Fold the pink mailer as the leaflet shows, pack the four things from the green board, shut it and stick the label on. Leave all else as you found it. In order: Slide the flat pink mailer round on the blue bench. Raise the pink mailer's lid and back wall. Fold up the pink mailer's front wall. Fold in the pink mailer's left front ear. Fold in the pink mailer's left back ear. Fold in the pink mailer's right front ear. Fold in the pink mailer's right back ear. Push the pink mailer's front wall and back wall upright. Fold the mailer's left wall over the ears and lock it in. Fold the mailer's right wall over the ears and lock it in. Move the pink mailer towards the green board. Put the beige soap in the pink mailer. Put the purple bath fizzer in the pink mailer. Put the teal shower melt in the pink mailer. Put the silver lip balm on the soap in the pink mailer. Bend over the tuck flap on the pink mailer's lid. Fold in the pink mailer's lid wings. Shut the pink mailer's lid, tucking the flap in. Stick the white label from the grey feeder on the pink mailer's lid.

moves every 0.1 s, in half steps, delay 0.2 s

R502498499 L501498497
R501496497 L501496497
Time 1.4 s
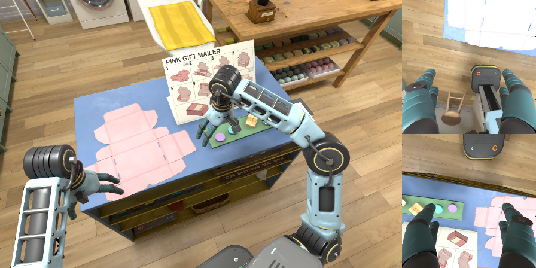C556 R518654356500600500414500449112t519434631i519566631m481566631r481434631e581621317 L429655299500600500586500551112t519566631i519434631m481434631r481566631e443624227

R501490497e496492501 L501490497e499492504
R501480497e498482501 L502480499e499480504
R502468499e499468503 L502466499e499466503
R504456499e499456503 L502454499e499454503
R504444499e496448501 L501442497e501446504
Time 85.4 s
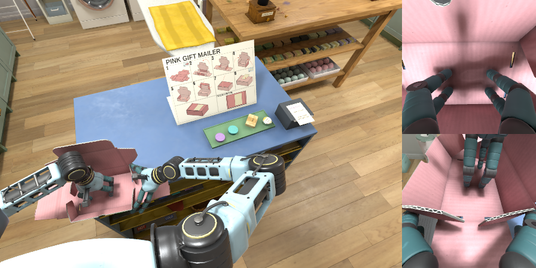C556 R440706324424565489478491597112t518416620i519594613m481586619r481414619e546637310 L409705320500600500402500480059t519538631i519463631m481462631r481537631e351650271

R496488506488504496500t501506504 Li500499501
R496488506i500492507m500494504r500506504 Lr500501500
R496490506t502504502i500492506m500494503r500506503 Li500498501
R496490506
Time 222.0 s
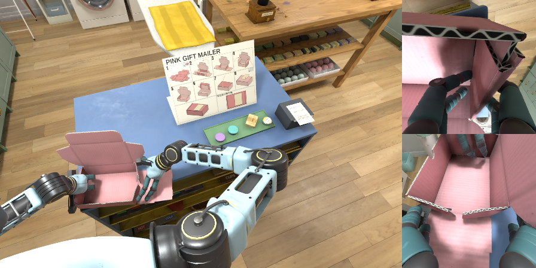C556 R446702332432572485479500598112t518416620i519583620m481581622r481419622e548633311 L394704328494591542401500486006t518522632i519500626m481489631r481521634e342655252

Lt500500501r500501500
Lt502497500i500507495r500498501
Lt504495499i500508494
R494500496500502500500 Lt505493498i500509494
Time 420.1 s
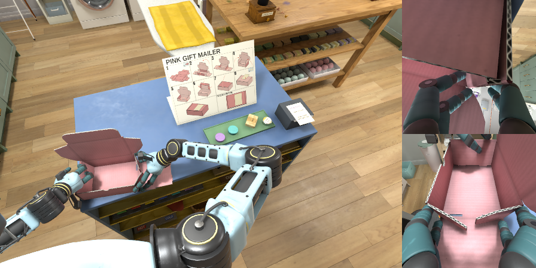C556 R443703338426565485480500598112t518432630i519582621m481564632r481440634e544633314 L391694337493562578405521475017t519521632i519488626m481499627r481544632e341657240

L499530509498500494500t500493498m500491504
Lt501496497
hold
hold
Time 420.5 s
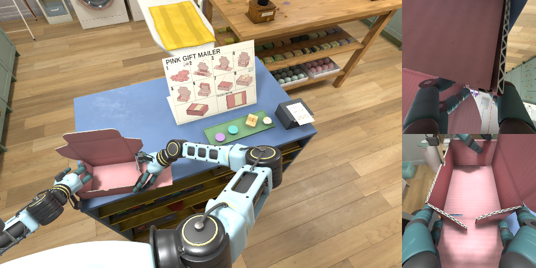C556 R444703337426565485480500598112t518432630i519582621m481564632r481440634e544633314 L391695337495559581406524476013t517517632i519487626m481494628r481544632e341657238

hold
L501518504496500499500
L501510502497500499500
L501502502500500500500
L500494500e494492502
L501494502500500500500t501503501i500501499m500504499
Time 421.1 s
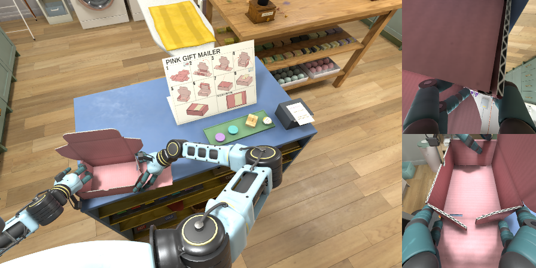C556 R444703337426565485480500598112t518432630i519582621m481564632r481440634e544633313 L391695337495559581406525476014t518517630i519487626m481494628r481544632e341657238

Lt501506502i500502499m500508497
Lt502508503i500504498m500512495
Lt501506502i500504498m500511495
L499500498t500499500i500505498m500506497
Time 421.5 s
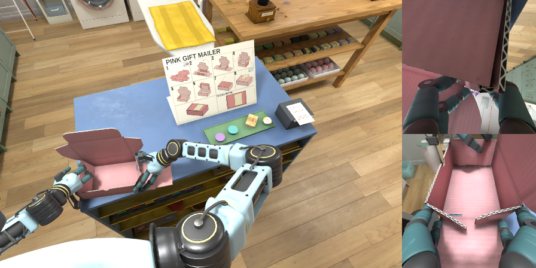C556 R444703338426565485480500598112t518432630i519582621m481563632r481440634e545633313 L391694337495558581406525477018t519521631i519487626m481497628r481544632e340657238

Lt499496499m500503498
hold
Lt499487499i500507501m500495501
Lt499480496i500513494m500492502
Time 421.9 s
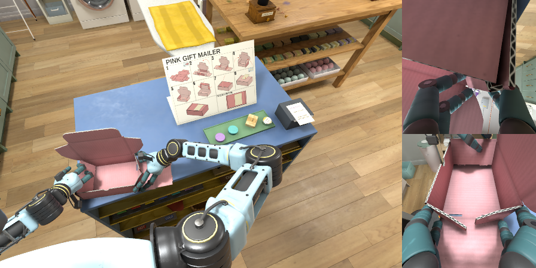C556 R443703338426565485480500598112t518432630i519582621m481563632r481440634e544633313 L391694337495558581406525477018t519523632i519488625m481500627r481544632e340657238

Lt499479495m500491503
Lt500477491
Lt501476489m500499501
Lt501474486m500505500
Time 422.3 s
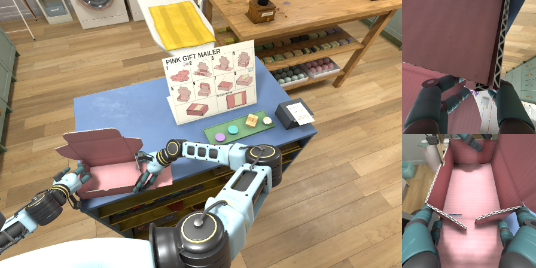C556 R443703338426565485480500598112t518432630i519582621m481564632r481440634e545633313 L390694337495558581406524476005t518514632i519492625m481492629r481544632e340656238

L506500500t501474485m500510498
hold
Lt500489496m500508497
Lt500488495m500512494
Lm500515492
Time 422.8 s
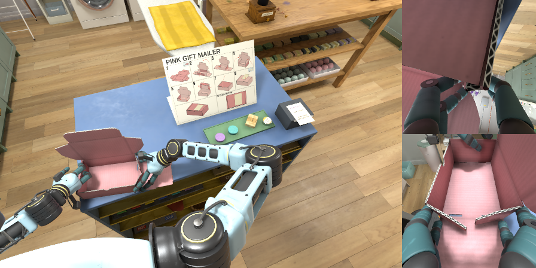C556 R444703338426565485480500598112t518432630i519582621m481564632r481440634e545633313 L390694337495558581406524477005t519511632i519490626m481491630r481544632e340656238

Li500510495
Li500509495m500515492
Lt500487495i500508495
hold
L504502499
L503508501
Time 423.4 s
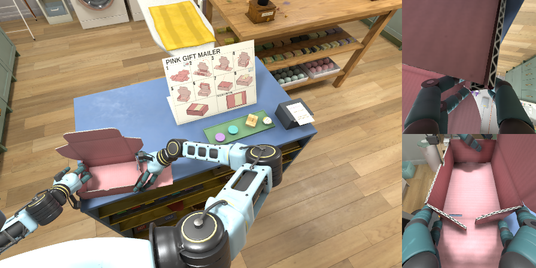C556 R444703338426565485480500598112t518432630i519582621m481564632r481440634e545633313 L390694337495558581406524477006t519513632i519492625m481493629r481544632e340656238

L501514504
L501522504500500500500
L500526506500500500500t500487495m500507498
Lm500510496
L499526504t500488496m500512496
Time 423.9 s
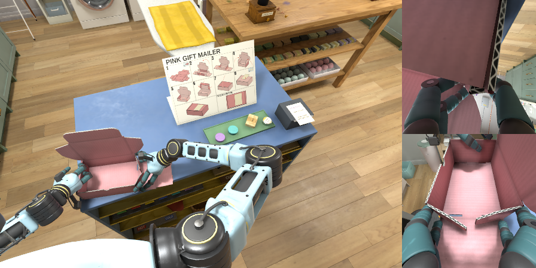C556 R444703338426565485480500598112t518432630i519582621m481564632r481440634e544633314 L390694337495557582405523478005t518513632i519492625m481493629r481544632e340657238

Lm500512495
hold
Lm500513495
hold
Li500492502m500507498
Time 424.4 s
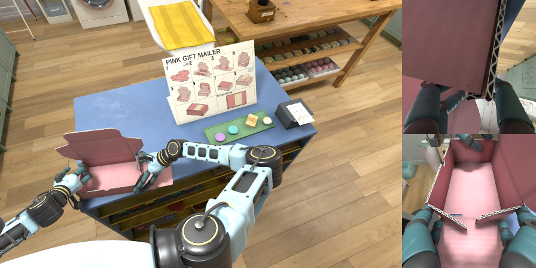C556 R444703337426565485480500598112t518432630i519583621m481564632r481440634e544633314 L390694337495556583405524478005t518513632i519492625m481493629r481544632e340657238

Li500489502m500511496
Li500489502m500512495
hold
Li500501500
Li500504499m500513494
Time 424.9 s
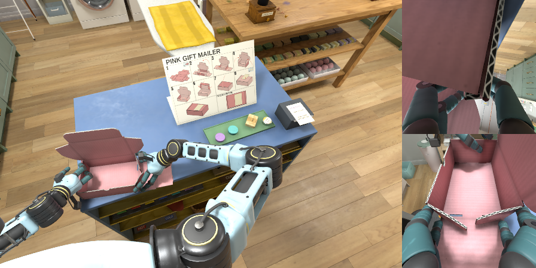C556 R444703337426565485480500598112t518432630i519583621m481564632r481440634e544633313 L390695337495556583405524478014t518512632i519482626m481492630r481544632e340657237

hold
hold
hold
hold
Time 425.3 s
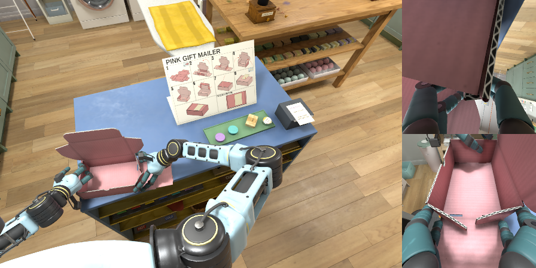C556 R444703337426565485480500598112t518432630i519583621m481564632r481440634e544633313 L390695337495556583405524478011t518512632i519485626m481491629r481544632e340657237

Lt500509500i500501500m500509498
Lt500515499m500510498
Lt500513498
Lt500511499m500509498
Lt500499500m500508499
Lt500495501m500508499
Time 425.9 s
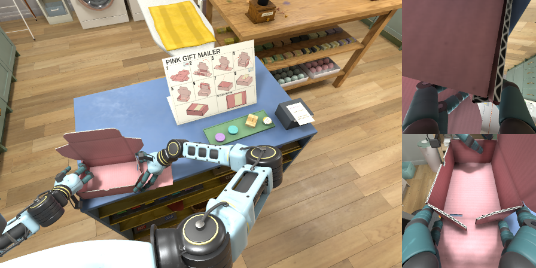C556 R444703337426565485480500598112t518432630i519583621m481564632r481440634e544633313 L391695338495556583405524478022t518523631i519486626m481495628r481544632e340657238

Lt500493501
Lt500495501m500509499
Lm500509498
Lm500510497
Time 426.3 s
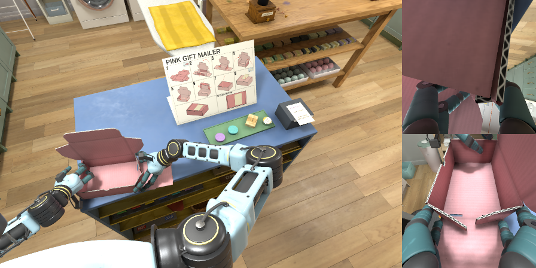C556 R444703337426565485480500598112t518432630i519583621m481564632r481440634e544633314 L391694338495555583405524478020t518522631i519486626m481496629r481544632e341657238

Lm500510495
Lm500511494
Lm500510494
Lt500499499m500510493
L494526502t500498499m500511493
L497524503m500512494
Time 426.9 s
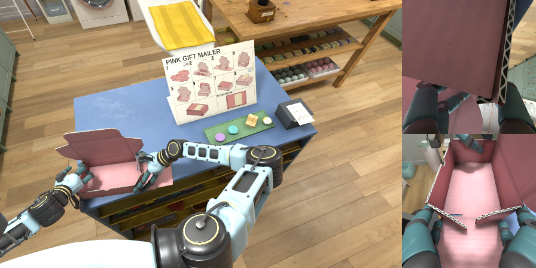C556 R444703337426565485480500598112t518432630i519583621m481564632r481440634e544633313 L391694338495555583405524478018t518519632i519486626m481496628r481544632e341657238

L501524504m500511496
L505524503t500499501m500508499
L506524504m500507500
L505524503
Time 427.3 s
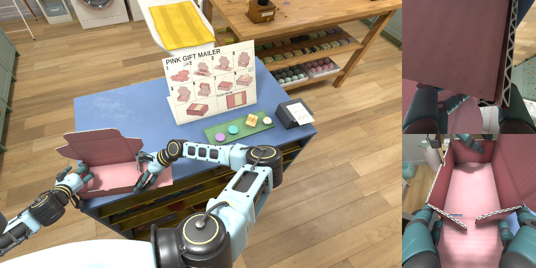C556 R444703337426565485480500598112t518432630i519583621m481564632r481440634e544633313 L391695338495556583405524478017t518519631i519486626m481497626r481544632e341657238

L503524503
hold
hold
Lt500516499m500496502
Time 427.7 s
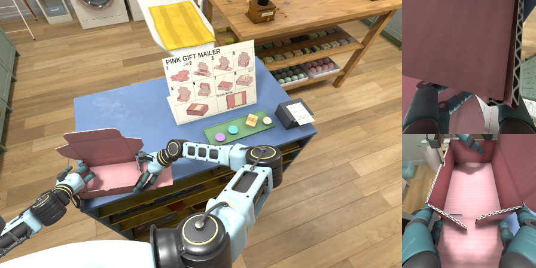C556 R444703337426565485480500598112t518432630i519583621m481564632r481440634e544633313 L392694338494556583405523478020t518522633i519486626m481499627r481544632e342658239

Lt500517498m500493502
Lt500517498m500491503
Lt500507499m500488506
Lt500498501m500490505
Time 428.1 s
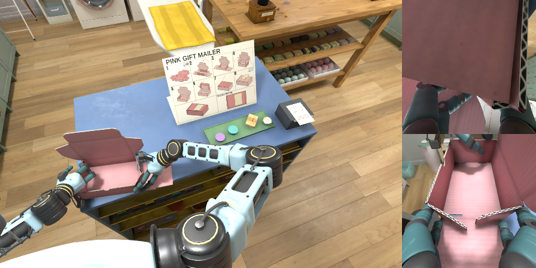C556 R444703337426565485480500598112t518432630i519583621m481564632r481440634e544633313 L392695339494556583405524478035t518537631i519486626m481499625r481544632e342658239

Lt500495501m500492505
Lt500495501m500495504
Lm500502502
Lm500507500
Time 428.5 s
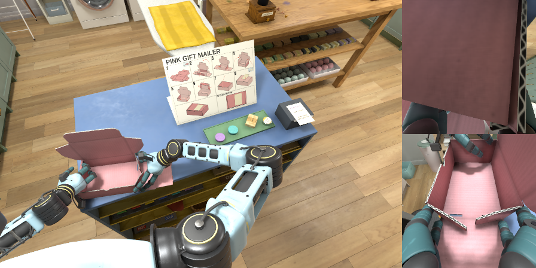C556 R444703338426565485480500598112t518432630i519582621m481564632r481440634e545633313 L392697338495557582406524477033t518535632i519486626m481491630r481544632e342659239

Lm500510497
Lm500513494
Lm500514493
Lm500513493
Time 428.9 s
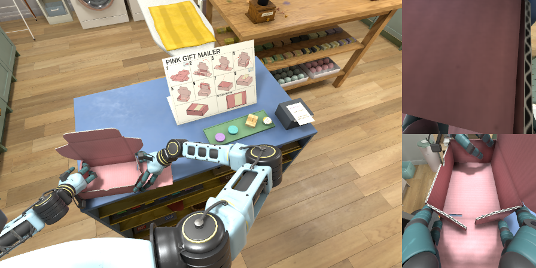C556 R444703338426565485480500598112t518432630i519582621m481564632r481440634e545633313 L393697339495558581406524477032t518534632i519486626m481494631r481544631e342659239

hold
Lm500509494
Li500507502m500495500
Lm500492501
Lm500491501
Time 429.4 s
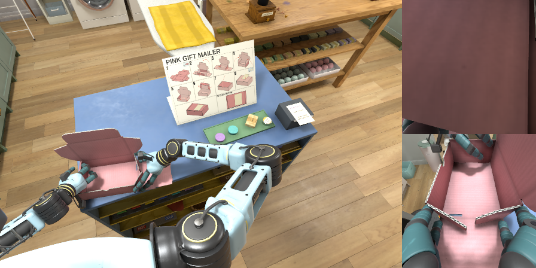C556 R443703338426565485480500598112t518432630i519582621m481564632r481440634e544633314 L393697339495558581406524477032t518534632i519486626m481498628r481544632e342659239

Li500507501m500490501
Lt500498500i500504502m500488502
Lt500497499i500503501m500491502
hold
